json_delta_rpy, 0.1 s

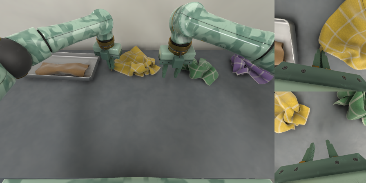R 503 -132 944, 0 0 -100, 1 -100 0, 38. L 609 127 888, 0 1 -100, -21 -98 -1, 3. Base. Head 0 55. Camera 156 0 1318, 57 0 -82, 0 -100 0

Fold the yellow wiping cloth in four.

{"left": {"position": {"x": 1.8, "y": 4.2, "z": 2.8}, "rotation": {"roll": 0.0, "pitch": 0.0, "yaw": 0.5}, "grip": 0.05}}
